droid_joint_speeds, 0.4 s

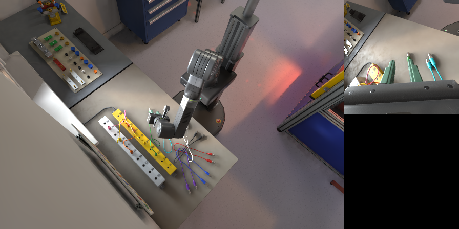R joints -20 49 91 -33 80 2, 491 -28 173, -31 -68 -67, -65 67 -38, 28. Torso joints 507. Base. Camera 808 355 1302, -31 -25 -92, -71 71 5

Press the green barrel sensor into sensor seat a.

[0.28, 0.36, -0.25, 0.19, 0.06, -0.90, 0.75, 0.000, 0.000, 0.000, 0.000]
